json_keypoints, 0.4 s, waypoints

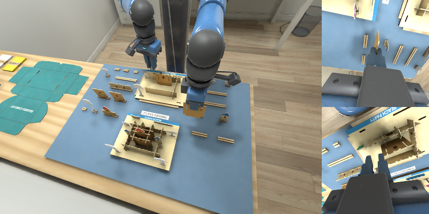R 389 6 955, 0 0 -100, 24 97 0, 15. L 582 223 987, 1 0 -100, -100 0 -1, 2. Base. Camera 858 225 1421, -48 -22 -85, -27 96 -9
{"right": {"points": [389.2, 6.1, 1075.2, 385.3, -11.0, 955.2, 393.7, 23.4, 955.3]}, "left": {"points": [581.1, 223.5, 1106.9, 571.3, 223.4, 986.8, 592.8, 223.4, 987.0]}, "base": [0.0, 0.0, 0.000]}

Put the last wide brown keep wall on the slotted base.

{"right": {"points": [424.9, -69.9, 1077.2, 412.2, -82.9, 957.3, 437.1, -57.7, 957.2]}, "left": {"points": [516.8, 148.7, 1122.1, 506.7, 148.4, 1002.1, 526.7, 148.3, 1002.1]}, "base": [-0.1, -0.1, 0.000]}
